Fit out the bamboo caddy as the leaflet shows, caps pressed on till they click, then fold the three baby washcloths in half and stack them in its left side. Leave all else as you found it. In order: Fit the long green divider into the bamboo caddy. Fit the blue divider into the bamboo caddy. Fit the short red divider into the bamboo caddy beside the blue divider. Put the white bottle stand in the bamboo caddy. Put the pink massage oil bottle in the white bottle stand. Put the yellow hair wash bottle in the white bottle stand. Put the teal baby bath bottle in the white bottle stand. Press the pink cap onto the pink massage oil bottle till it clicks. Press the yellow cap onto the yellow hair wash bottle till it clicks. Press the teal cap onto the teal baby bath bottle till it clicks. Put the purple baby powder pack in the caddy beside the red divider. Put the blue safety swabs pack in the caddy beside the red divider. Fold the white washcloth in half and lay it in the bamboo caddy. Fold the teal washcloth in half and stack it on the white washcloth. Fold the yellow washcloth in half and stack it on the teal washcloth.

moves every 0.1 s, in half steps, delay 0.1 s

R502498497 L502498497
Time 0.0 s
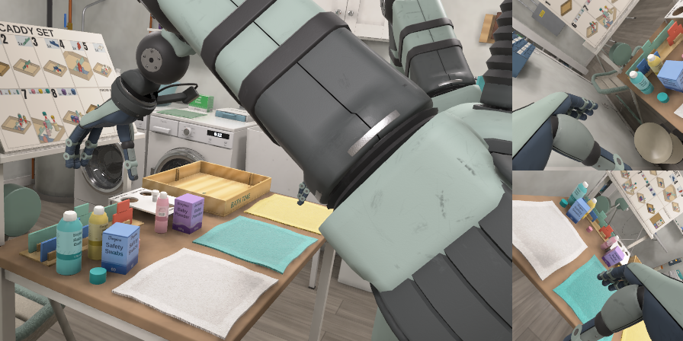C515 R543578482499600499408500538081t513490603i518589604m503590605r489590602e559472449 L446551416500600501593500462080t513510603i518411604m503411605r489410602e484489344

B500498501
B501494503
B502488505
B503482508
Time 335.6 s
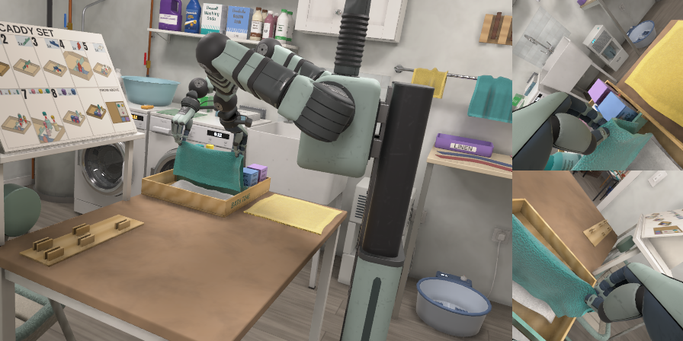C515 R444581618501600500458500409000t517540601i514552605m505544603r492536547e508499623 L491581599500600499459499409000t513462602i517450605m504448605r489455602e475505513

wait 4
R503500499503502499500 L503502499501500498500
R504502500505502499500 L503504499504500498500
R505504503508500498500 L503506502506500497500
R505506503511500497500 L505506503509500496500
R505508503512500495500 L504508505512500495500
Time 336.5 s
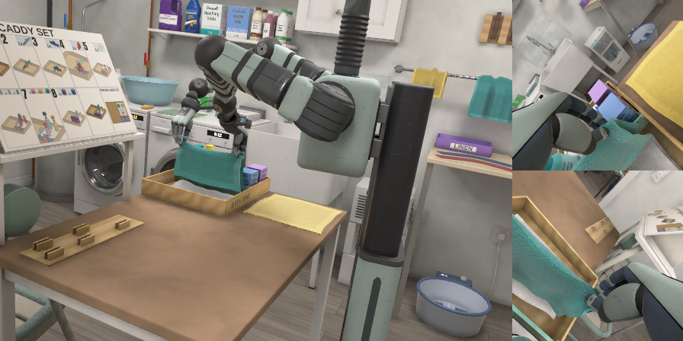C515 R444582619502600503458504409000t517540601i514552605m505544603r492536547e507499621 L492582600502600502459502409000t513462602i517450605m504448605r489455602e474506513

R506508506512500495500 L504510505512500495500
R506508506512500495500t501526483 L506510506512500495500
R506508506512500495500 L506510506513500494500
R506508506512500495500 L506510506513500494500
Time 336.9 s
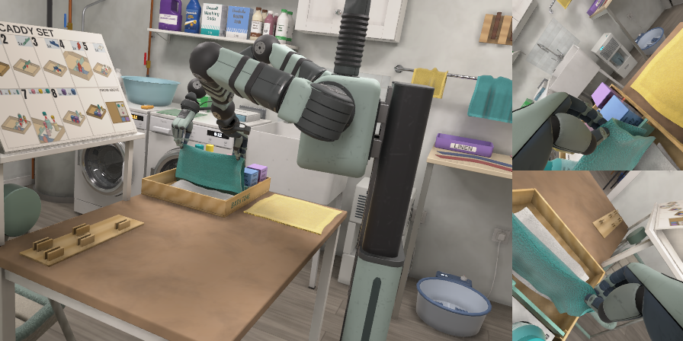C515 R445584621505599512458513410000t517540601i514552605m505544603r492536547e506497618 L492584602506599510459512410000t513462602i517450605m504448605r489455602e472511511

R505508503514500496500 L504510505514500496500
R504508500515500495500 L503508502514500496500
R504508498512500495500 L504508498512500495500
R499508490506500497500 L501508491
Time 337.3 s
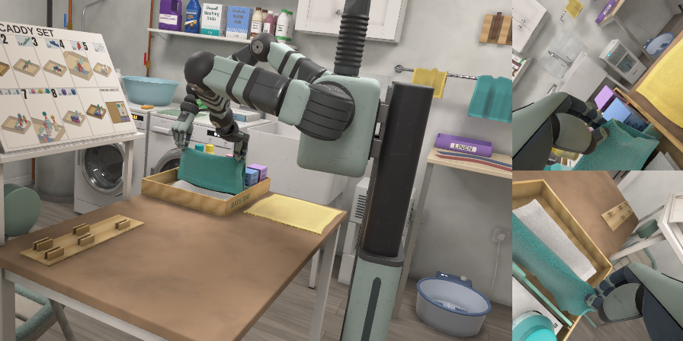C515 R446587623509597522459523412000t517540601i514552605m505544603r492536547e503496613 L493587604509598520459522411000t513462602i517450605m504448605r489455602e470516509

R495508485 L496508486503500499500
R495506481 L495506481
R495504481 L493504480
R496504479 L493504480
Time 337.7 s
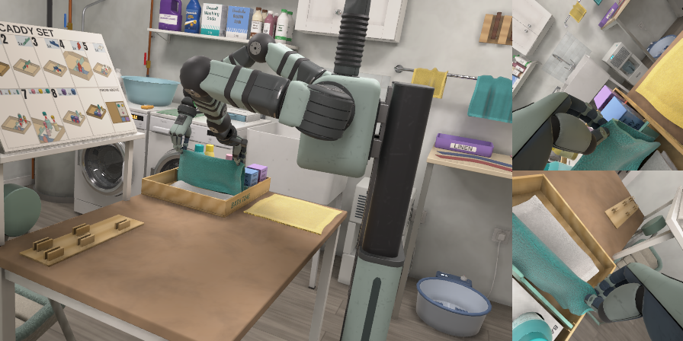C515 R445589621510596525459527413000t517540601i514552605m505544603r492536547e502497611 L492589602510597523460525412000t513462602i517450605m504448605r489455602e468518506

R495504481 L495506481
R495506481 L495508481
R495508481499500502500 L495508481498500499500e494512487
R495508481 L495508481497500501500
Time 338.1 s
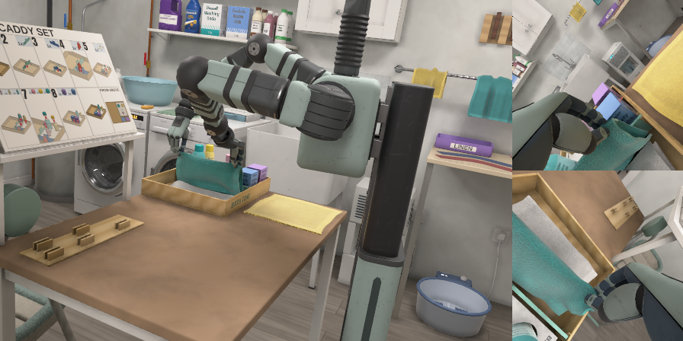C515 R443590617510596525459526413000t517540601i514552605m505544603r492536547e500498609 L491590598510597523460525412000t513462602i517450605m504448605r489455602e467519503

R495508481497500501500 L494508483
R494506483 L494508483499500502500
R496508484499502502500 L495508481
R497508482499502502500 L495508481497500501500
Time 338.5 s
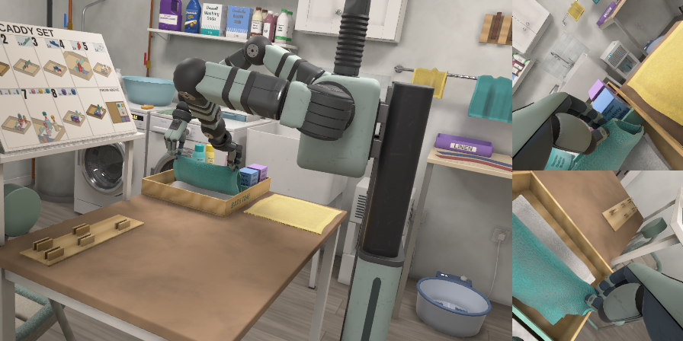C515 R442592613509597523459525412000t517540601i514552605m505544603r492536547e499499608 L489593594510597521460523412000t513462602i517450605m504448605r489455602e466520501

R495508481 L496508484
R495508481497500501500 L496508484
R497508482 L494508483
R496508484 L494510483497500501500
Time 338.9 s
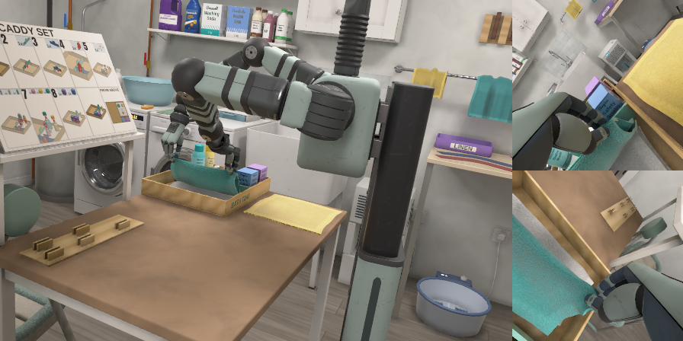C515 R440595610509597522458523412000t517540601i514552605m505544603r492536547e498501607 L488595591510597520459522411000t513462602i517450605m504448605r489455602e465520498

R494510483499500502500 L497510482
R496510484 L497510482
R496508484499500502500 L496510484499500502500
R497508482 L496510484
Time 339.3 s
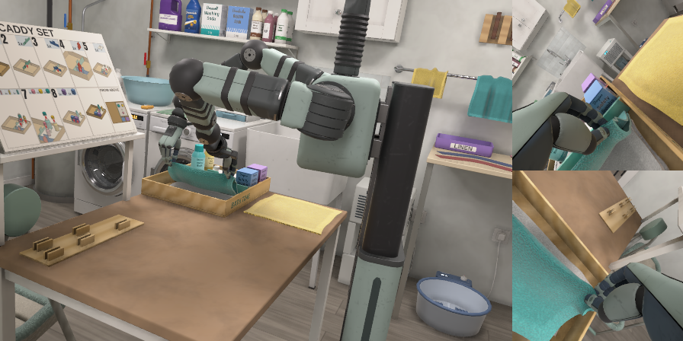C515 R439597607508597521458522412000t517540601i514552605m505544603r492536547e497503606 L486597587509598519459521411000t513462602i517450605m504448605r489455602e465520496

R497510482497500501500 L494510483497500501500
R496510484 L494510483
R495510485 L495510485
R494510483499500502500 L496510484499500502500
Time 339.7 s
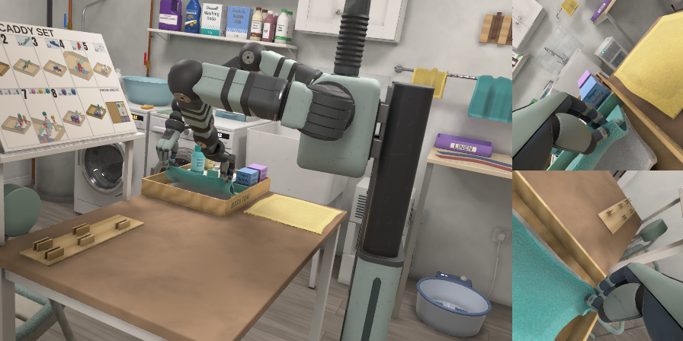C515 R438599603508598519458521412000t517540601i514552605m505544603r492536547e496505605 L485600584509598517459519411000t513462602i517450605m504448605r489455602e464521495

R497510482 L496510484
R498510485499500502500 L496510484
R498510485 L496512484
R496510484 L496512484497500501500
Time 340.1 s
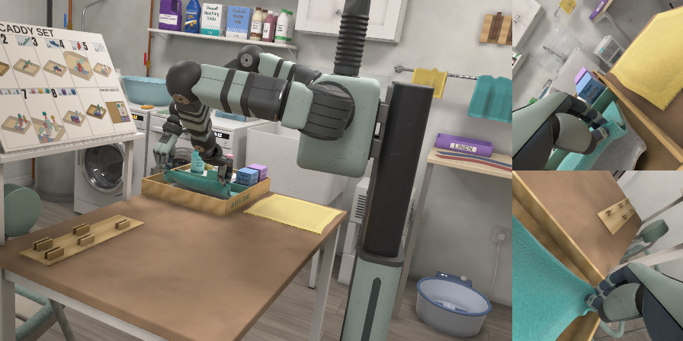C515 R436602600507598518458520411000t517540601i514552605m505544603r492536547e495507604 L483602581508598517459518411000t513462602i517450605m504448605r489455602e464521493

R496512484497500501500 L498512485
R496512484 L495510485
R496510486 L495512485
R496510486 L496510486
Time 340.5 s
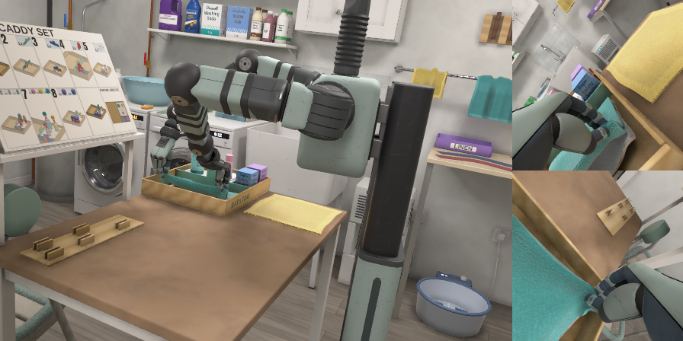C515 R435605597507598517458518411000t517540601i514552605m505544603r492536547e494510603 L482605578508599515459517410000t513462602i517450605m504448605r489455602e463522491

R499508486 L498508487
R500506488 L497506489
R500504493 L498506492499500502500e499508495
R500502496 Le499510497
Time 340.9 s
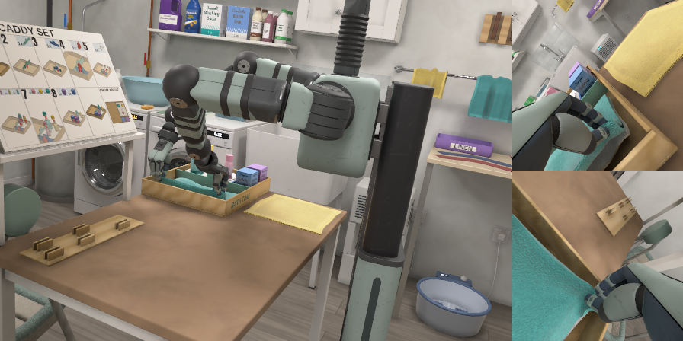C515 R434607594507598517458518411000t517540601i514552605m505544603r492536547e493512602 L481607575508599515459517410000t513462602i517450605m504448605r489455602e463523489

hold
hold
hold
Rt500522486i503482492m499489493r500500501 Lt504476486i500519492m499510496r500499500
Rt498506496i504491497m500499498r500499504 Lt502492496i500508497m499503498r500493500
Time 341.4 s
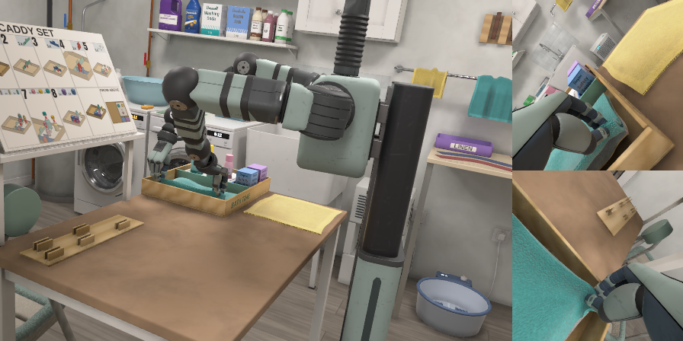C515 R434608594507598517458518411000t517540601i514552605m505544603r492536547e493513602 L481608575507599515459516410000t513462602i517450605m504448605r489455602e463524489

Rt495487502i503503499m500511501 Lt501511502i502495500m499495500r500490500
Rt493479503i501508500m499515501r500499505 Lt502518503i504491500m500492500r500487500
Rt492478503i501509500m499516502r500499505 Lt501520502i502490500m500492500
Rt497486502i501506501m499508501 Lt500513501m500496500
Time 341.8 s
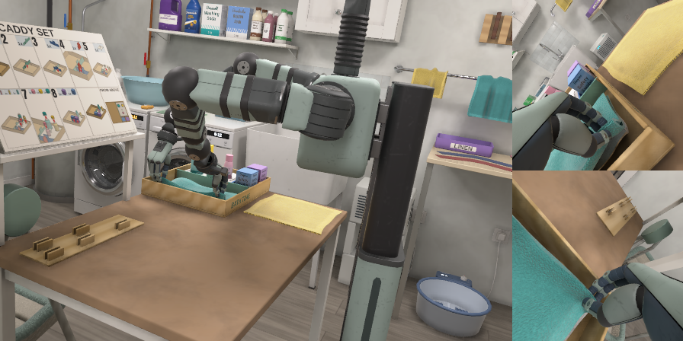C515 R434608594507598517458518411011t515530603i519554604m506553604r492535551e493513602 L481608575507599515459516410012t513470603i517446605m503444605r489445602e463524489

Rt499496501m500507502 Lt500504500i500498500
Rr500500501
R500496496t501500500i500501500m500509502 L502496497t500502500i500498500m500498500r500498500
R500492496t500499500i500502500m500510501 L502492497
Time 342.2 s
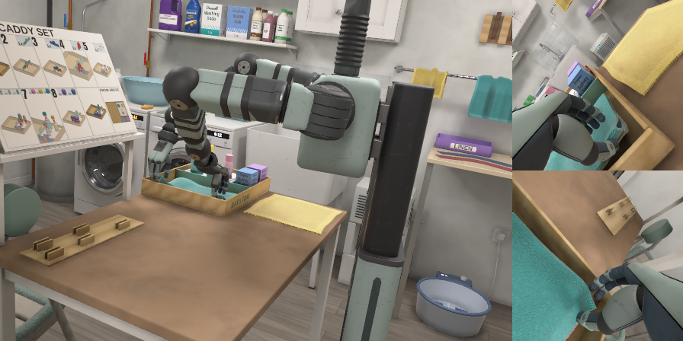C515 R434607595507598517458518411028t512518605i520560605m505557605r492534555e493513602 L481608575507599515459516410029t513482604i518440605m503440605r489440602e463524489

R501486494t500498500m500510501 L500486496t500504500i500496500m500496500r500496500
R502480492t500496500i500503500m500512501 L500480496
R501472494t500498500i500502500m500504500 L500474496t500503500i500497500m500497500r500496500
R500466496t500495500i500504500 L502468497t500504500i500496500m500496500r500496500
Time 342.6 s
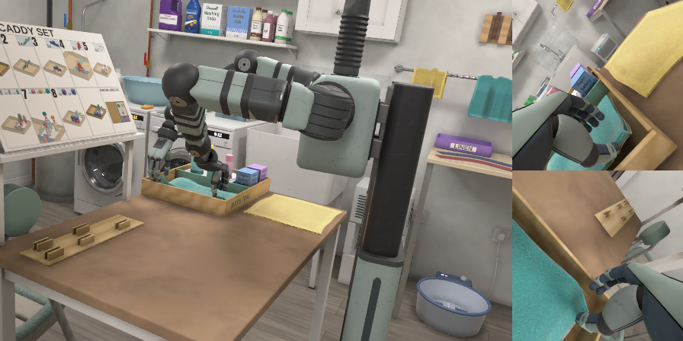C515 R434604594507598517458518411038t512516605i520563605m505569606r492534555e493511601 L481604575507599515459516410036t513485604i518436605m503436605r489436602e463522488

R501464498t500497500m500497500 L502466497
R503464499t500494500i500505500m500501500 L501464498t500504500i500496500m500496500r500496500
R503470499 L503472499
L501484498
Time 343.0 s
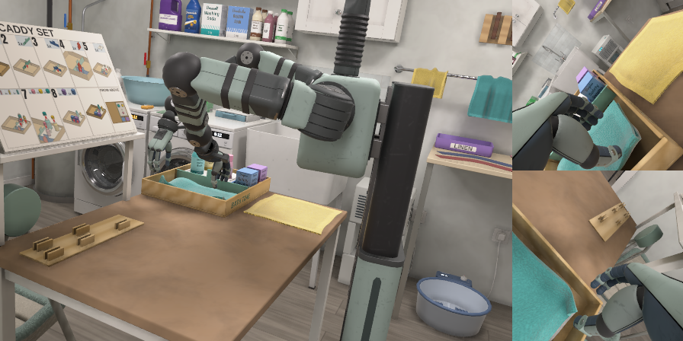C515 R433597594507598517458518411045t512511605i520568605m505568606r492534555e494505601 L481597574507599515459516410045t512489604i518432605m503432605r489431602e463517486

L501496498
R501498498
hold
hold
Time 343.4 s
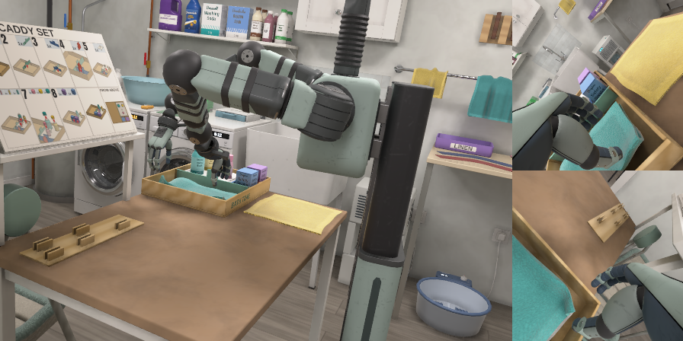C515 R433596594507598517458518411048t512509605i520569605m505570606r492534555e495504601 L481596574507599515459516410047t512490604i518431605m503431605r489430602e463516486

R507500500497500501500t500502500i500498500m500498500
R508502502496498502500t501507499i500497500m500496499
R511506504494498503500t500502500i500499500m500498500
R513508505494498503500t500503500i500497500m500496500
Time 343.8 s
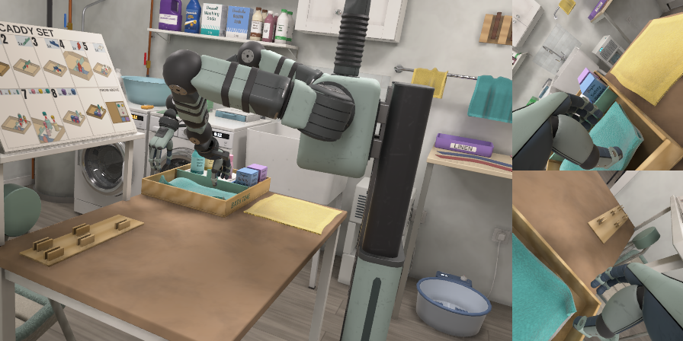C515 R434596594506599515459516410042t513513604i520567605m505567605r492534555e495504602 L481596574507599515459516410047t512490604i518431605m503431605r489430602e463516486

R515508506491498504500t500504500i500495500m500495500
R515506509491498504500t500506500i500493500m500494500
R515508509491498504500t500508500m500495500
R514508508491498504500t500505500i500494500m500494500
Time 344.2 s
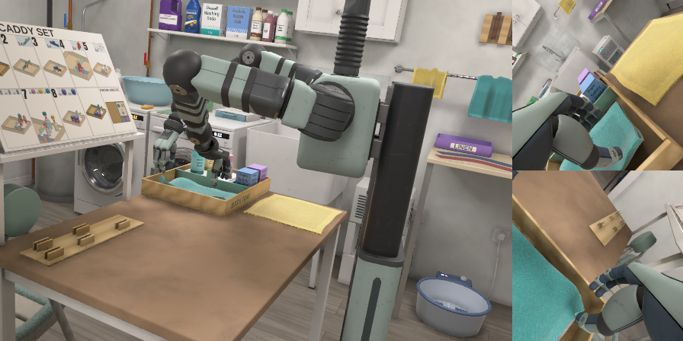C515 R437598596503600508460509409032t513517605i520562605m505562605r492534555e496506606 L481596574507599515459516410047t512490604i518431605m503431605r489430602e463516486

R515508506491498504500t500506500i500494500m500492500
R515510506491498504500t500508500i500494500
R513512505494500503500i500494500m500495500
R510514503496500502500t500504500i500494500m500495500
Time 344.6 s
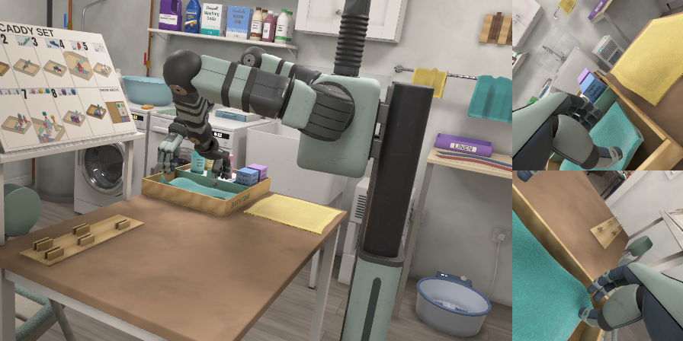C515 R439601597500600501460501408017t513525605i520555606m505554605r492534555e497508611 L481596574507599515459516410047t512490604i518431605m503431605r489430602e463516486

R506516501t500504500i500494500m500495500
R504516500t501509497i499495498m500495498r500500499
R503514499t500501500i500498500m500498500r500500501
R501514498t500502500i500498500m500499500
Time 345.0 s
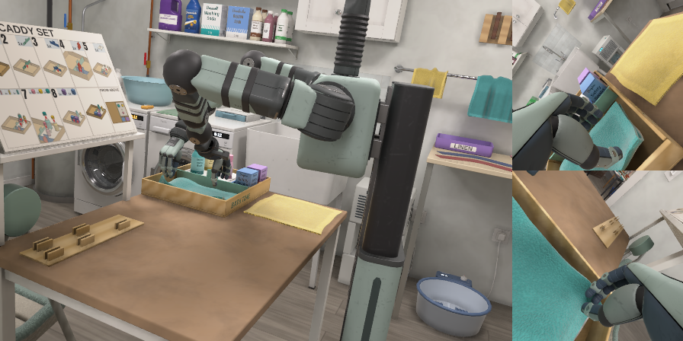C515 R440605598500600500460500408003t513532604i520548605m505548605r492534555e497511612 L481596574507599515459516410047t512490604i518431605m503431605r489430602e463516486

R498512496t500510497i499494499m500495498r500500499
R494510494t499499500i500499500m500499500r499500500
R491504492t499497501i500502501m500501501r499500500
R489500491i501503501r500500501
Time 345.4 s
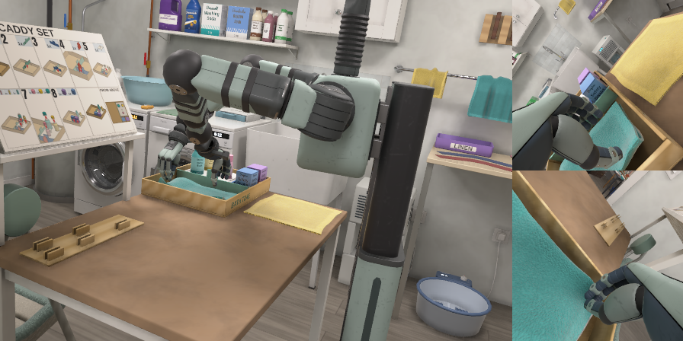C515 R439608598500600500460500408000t513534603i520545605m505546604r491534555e497514612 L481596574507599515459516410047t512490604i518431605m503431605r489430602e463516486

R486498492500500500500t500498501
R487500490
R489500491
R488500493
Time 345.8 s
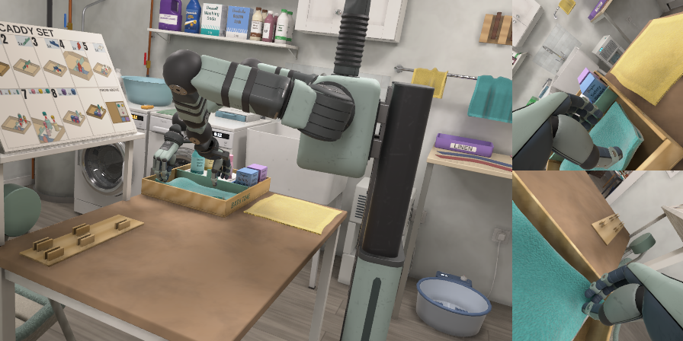C515 R436608596500600500461500408004t512531605i520548606m505548606r492534556e496517612 L481596574507599515459516410047t512490604i518431605m503431605r489430602e463516486

R490502494
R491504492
R492504493
R493506496m500501500
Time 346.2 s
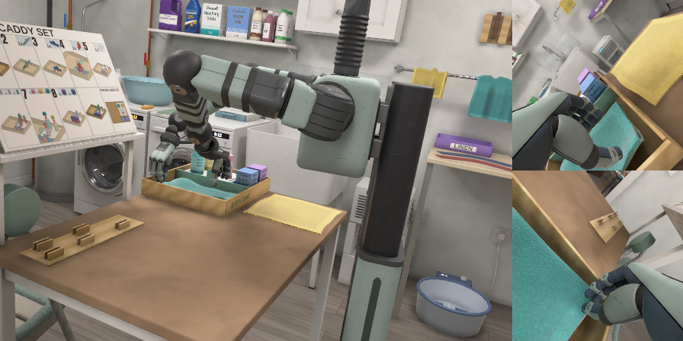C515 R433609595500600500461500408004t512531605i520548606m505547605r492534556e495520611 L481596574507599515459516410047t512490604i518431605m503431605r489430602e463516486

R493506496
R493504496
R496504495
R499502497
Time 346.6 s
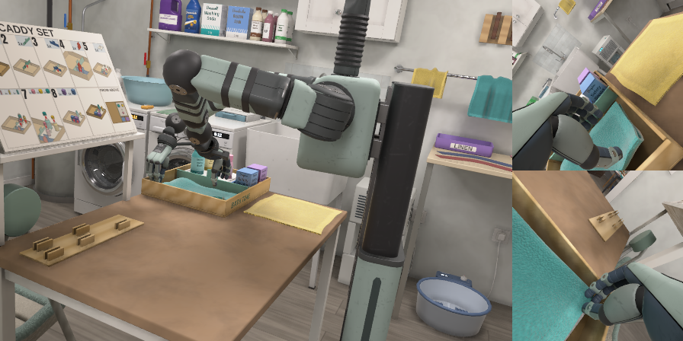C515 R431610595500600500461500408004t512531605i520548606m505548605r492534556e495523611 L481596574507599515459516410047t512490604i518431605m503431605r489430602e463516486

hold
R502500497
hold
R502500497500500500500
Rm500502501
R501494498 L501498498
R503490499m500503501 L501496498
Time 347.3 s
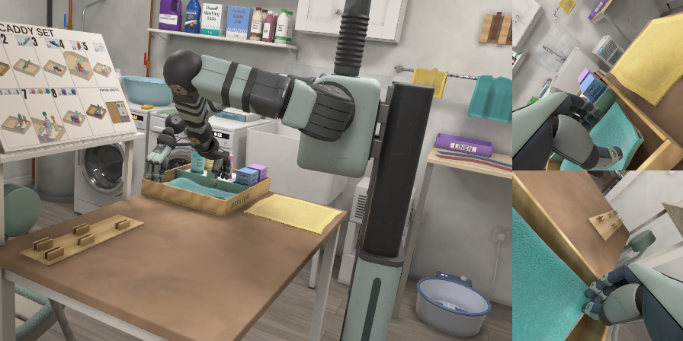C515 R430611595500600500461499408004t512531605i520548606m505546605r492534556e495525611 L481596574507599515459516410047t512490604i518431605m503431605r489430602e463516486

R504484500m500503501 L501494498
R506478501t500499500i500501500m500501500 L502492497t500501500m500499500
R506474501t500498500i500502500m500501500 L504490498
R505472499t500499500i500501500m500500499 L503488499497500501500i500499500r500499500
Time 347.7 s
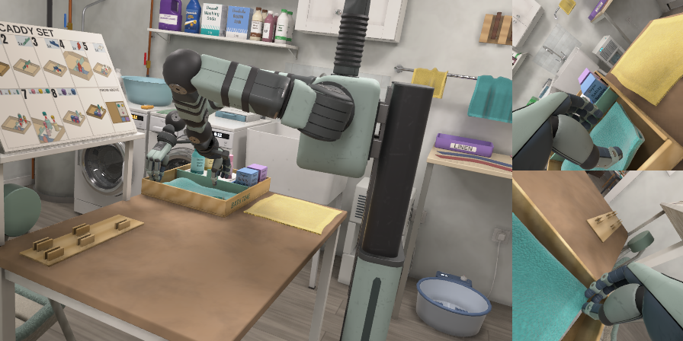C515 R431608595500600500461500408005t512531605i520548606m505549606r492534556e495522611 L480595574507599515459516410047t512490604i518431605m503431605r489430602e463515486

R506472497t500496500i500504500m500503500 L501490498495500501500t500501500
R506474497t500499500i500501500m500501500 L501492498494500503500i500498500m500499500
R506474497t500496500i500504500m500504500 L503492499494500503500t500502500r500499500
R506472497t500499500i500501500m500501500 L503492499494500503500
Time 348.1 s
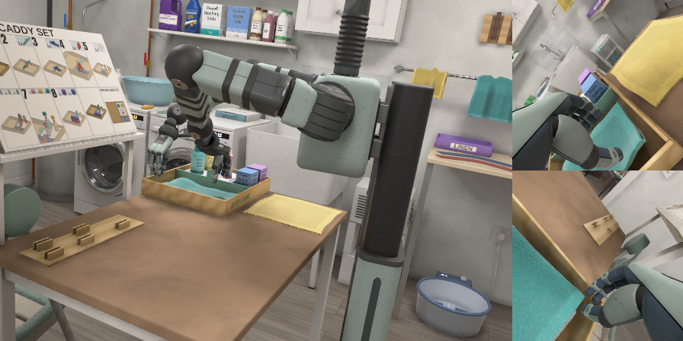C515 R431602595500600500460500408011t512528605i520551606m505551605r492534556e496516611 L481594574506599512459513410049t512491604i518430605m503430605r489429602e464513487

R506472497500502500500t501496500i500504500m500504500 L503492499494498503500i500499500m500498500r500498500
R508474495t501499500i500501500m500501500 L503490499494498503500
R508474495t500496500i500504500m500504500 L503490499492500505500t500502500i500498500
R506474497t500499500i500501500m500501500 L501492498492500505500t500501500i500499500
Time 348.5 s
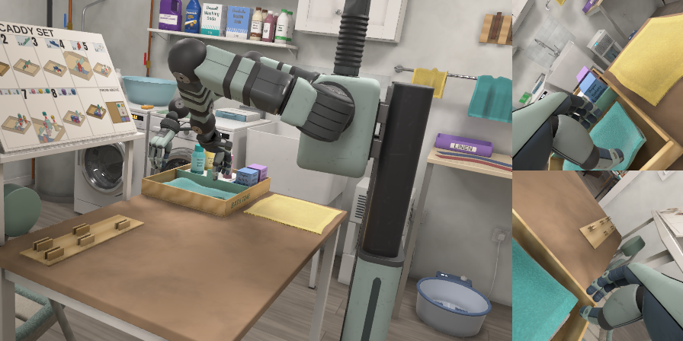C515 R432597595499600500460500409016t513525605i520554606m505554605r492534556e497511611 L481592574504600507459508409052t512493604i518429605m503428605r489428602e465509489

R505474496t500496500i500504500m500504500 L501490498494500503500t500502500i500499500m500499500r501499500
R505478496t500499500i500501500m500501500 L501492498495500501500
R505482496t500496500i500504500m500503500 L503494499496500502500i500499500r500499500
R506486497t500493500i500506500m500506500 L503494499496500502500r500499500
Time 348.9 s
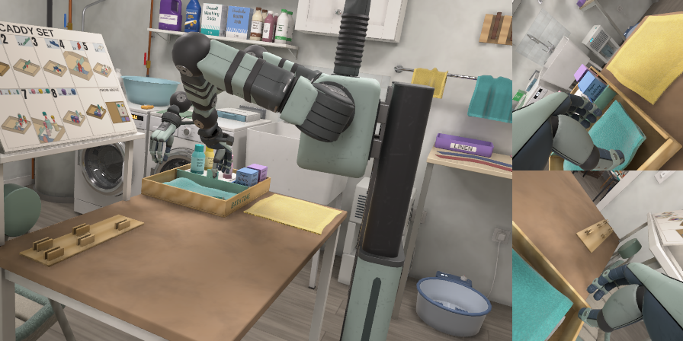C515 R433592594499600500460499408022t513522605i520557606m505557605r492534556e498506610 L481590574502600501459502409054t512494604i518427605m503427605r490427602e466506492

Rt500490500i500509500m500509500
R501496498t500489500i500511500m500511500
Rt500489500i500511500m500511500
Rt500492500
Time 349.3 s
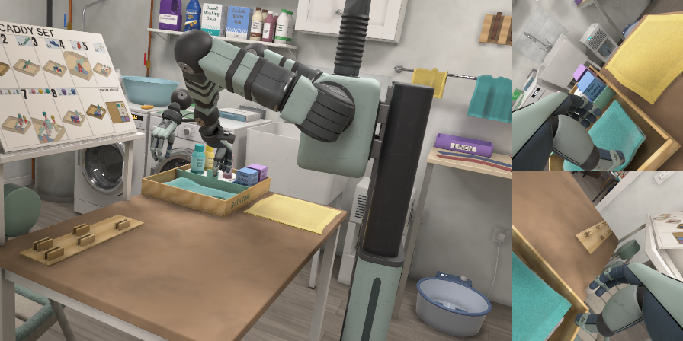C515 R433590594500600500460500408040t512513605i520566606m505566605r492534556e498505610 L481590574501600500459500409055t512495604i518427605m503427605r490426602e467505493

hold
hold
B498499500
B491497500
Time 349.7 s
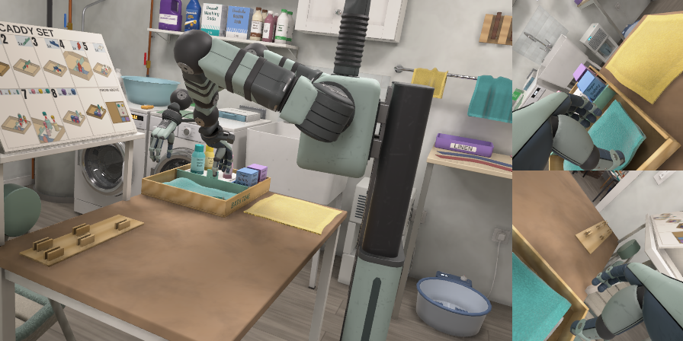C515 R433590594500600500460500408055t512506605i520573606m505573605r492534556e498505610 L481590574501600500459500409055t512495604i518427605m503427605r490426602e467505493

B480494499
B470491499
B461487499
R510494499500500500500 B453485498
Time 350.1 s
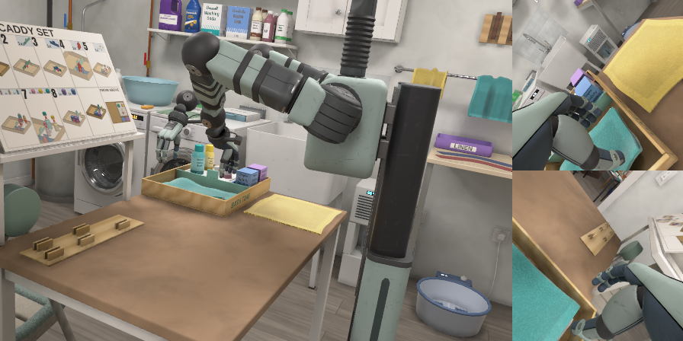C515 R440590595500600500459500409055t512505605i520573606m505573605r492534556e506504610 L488590575501600500459500409055t512495604i518427605m503427605r490426602e475505493

B446483498
R503500499 B442481498
B439480498
B437480498
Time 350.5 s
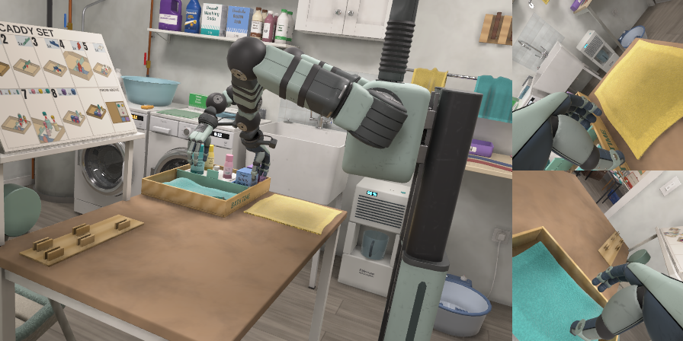C515 R466590597500600500459500409055t512505605i520573606m505573605r492534556e531505612 L513590577501600500458500409055t512495604i518427605m503427605r490426602e498505495

B437480498
B439480498
B443482497
B448484498
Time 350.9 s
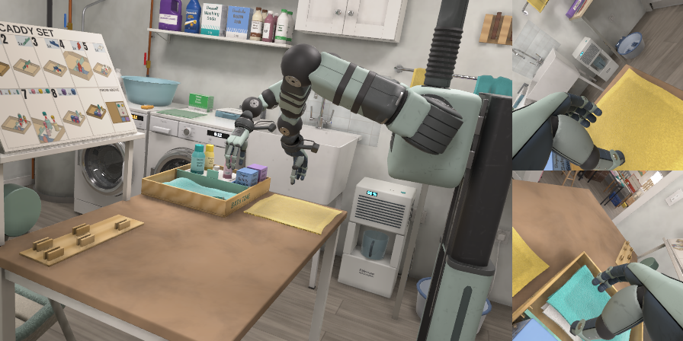C515 R495590599500600500458500409055t512505605i520573606m505573605r492534556e560505614 L542590579500600500458500409055t512495604i518427605m503427605r490426602e527505497

B455486498
B463488499
B473491499
B483494499
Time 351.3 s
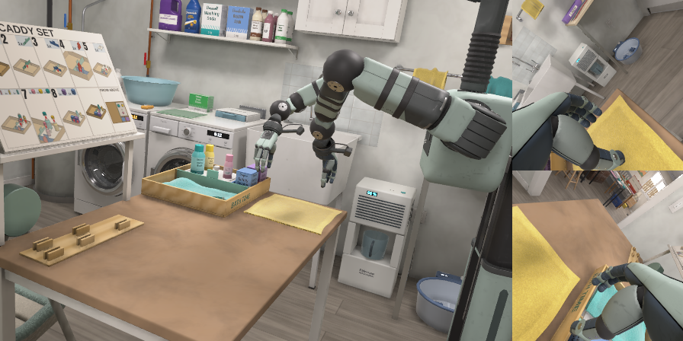C515 R517590601500600500458500409055t512505605i520573606m505573605r492534556e581505616 L564590580500600500457500410055t512495604i518427605m503427605r490426602e548505499

L497500498 B492497500
hold
hold
hold
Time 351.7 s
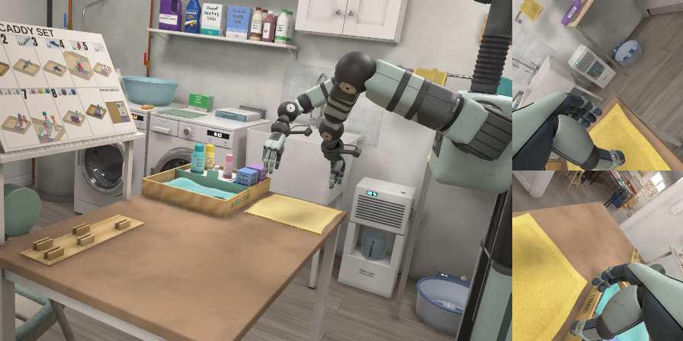C515 R521590602500600500458500409055t512505605i520573606m505573605r492534556e586506616 L568590581501600500457500410055t512495604i518427605m503427605r490426602e553505499

hold
hold
hold
hold
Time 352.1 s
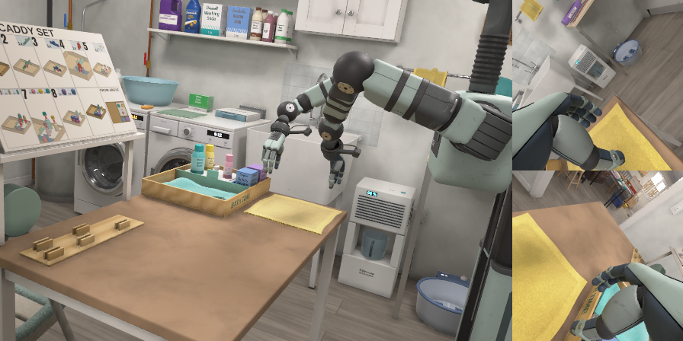C515 R521590601500600500458500409055t512505605i520573606m505573605r492534556e586505616 L568590581501600500457500410055t512495604i518427605m503427605r490426602e553505499

hold
R501504498 L501504498
R502508497 L501510498
R502514497 L500514500
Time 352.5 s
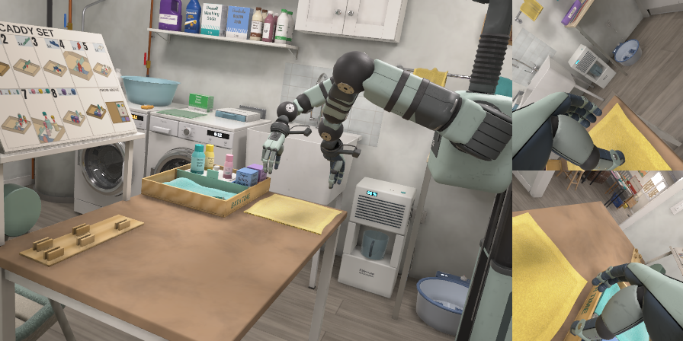C515 R521590601500600500458500409055t512505605i520573606m505573605r492534556e586505616 L568590581501600500457500410055t512495604i518427605m503427605r490426602e553505499

R501518498 L498518499
R501522498 L498522499
R499524497 L499526502
R500526496 L499526502
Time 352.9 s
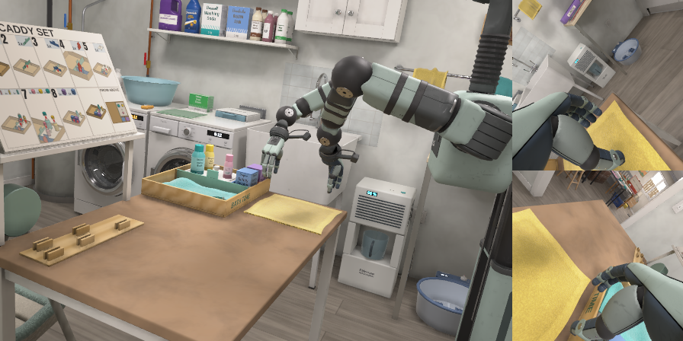C515 R521595601500600500458500409055t512505605i520573606m505573605r492534556e585509616 L568594581501600500457500410055t512495604i518427605m503427605r490426602e552508500

R500526496 L497526501
R500524496 L498526499
R500524496 L497526501
R499526497 L497526501
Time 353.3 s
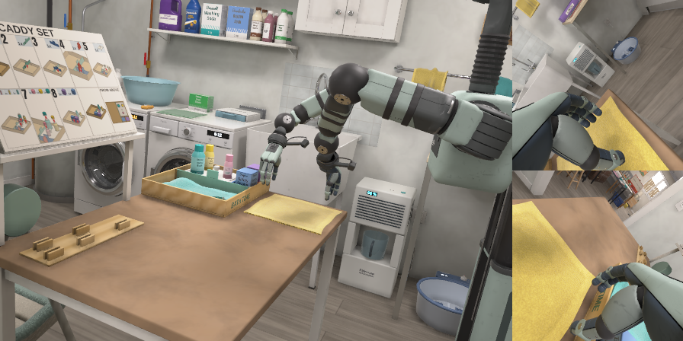C515 R520601601500600500458500409055t512505605i520573606m505573605r492534556e584513616 L567600582501600500457500410055t512495604i518427605m503427605r490426602e552512502

R499526497 L497526501502498501500
R501526498 L497526501
R501524498 L498526499
R501524498 L498526499
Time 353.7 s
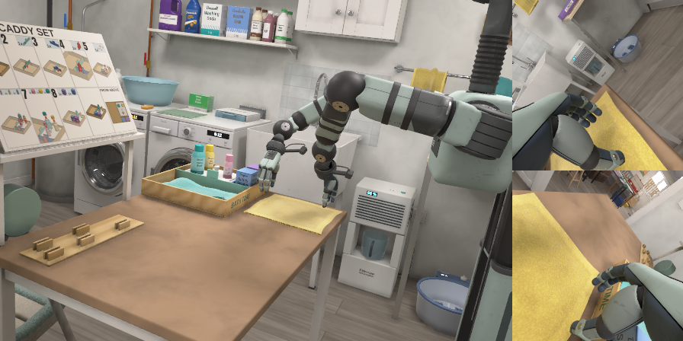C515 R520607601500600500458500409055t512505605i520573606m505573605r492534556e583519616 L566607582500600500458500409055t512495604i518427605m503427605r490426602e552517504

R500524496 L497524501
R500522496 L498522499
R502520497 L501520498
R501516498 L501518498
